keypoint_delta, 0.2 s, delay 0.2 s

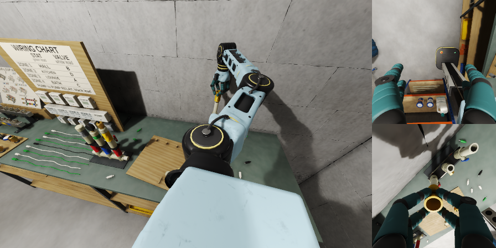R 195 366 667, 1 100 1, 58 0 -82, 7, tips 19 -12 130, 19 11 130, -19 10 130, -19 -12 130. L -301 266 -269, 0 100 0, 27 0 96, 112, tips 19 66 131, 19 -66 131, -19 -66 131, -19 66 131. Base. Head -74 43. Camera 712, 0 68 73, 100 0 0

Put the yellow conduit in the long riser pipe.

R501516500502501495494501506t499508497i500488494m500488494r500512494 L500500500 B500500500 E501500
